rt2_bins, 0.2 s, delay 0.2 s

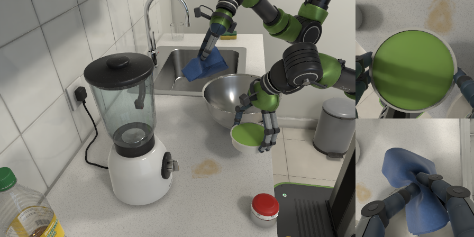R 543 116 420, 42 6 -90, 6 -100 -4, 0, tips 0 0 144, 12 10 150, -12 21 144. L 389 325 287, 21 19 -96, 67 -74 0, 97, tips 0 57 146, 12 -58 147, -12 -56 147. Camera 422 945 784, 21 -78 -58, -98 -21 -7

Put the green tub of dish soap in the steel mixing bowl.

0 97 127 116 126 129 127 255 128 128 128 128 128 128 128 128 128 128 128 128 128 128 128 88 128 128 128 128 128 128 128 128 128
